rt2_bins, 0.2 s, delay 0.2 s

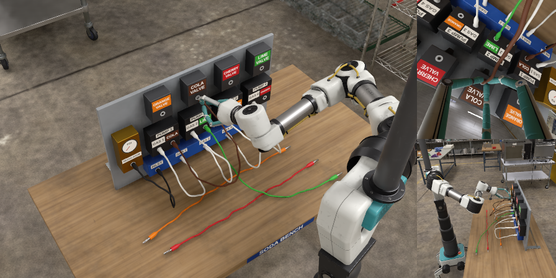R 661 -166 328, 87 -19 -46, 21 98 0, 9, tips 0 -15 198, 7 4 197, -8 5 198. Base. Camera -215 737 1492, 47 -50 -73, -73 -68 -1

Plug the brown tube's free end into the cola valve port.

0 128 128 128 126 122 127 255 128 128 128 128 128 128 128 128 128 128 128 128
